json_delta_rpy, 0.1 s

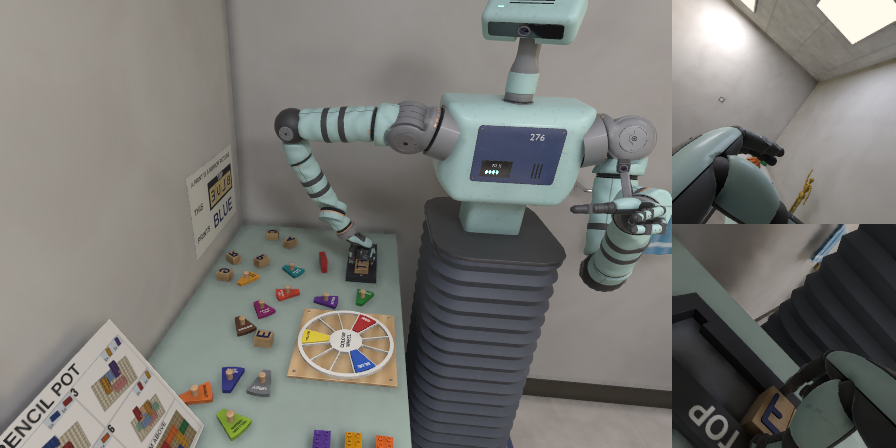R -119 -334 35, -4 0 -100, -3 100 0, 28, tips 13 12 105, 13 67 106, 6 38 53. L 456 8 480, 31 -95 4, -92 -31 -24, 81, tips 13 10 103, 18 -89 104, 3 -89 105. Base. Camera 1023 -324 710, -90 -8 -43, -10 99 3

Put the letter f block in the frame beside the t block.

{"right": {"position": {"x": 0.2, "y": -0.5, "z": 4.2}, "grip": 0.48, "thumb": {"thumb_x": 0.3, "thumb_y": -1.2, "thumb_z": 0.0}, "index": {"index_x": 0.0, "index_y": 1.4, "index_z": 0.0}, "middle": {"middle_x": 0.0, "middle_y": 0.4, "middle_z": 2.1}}}
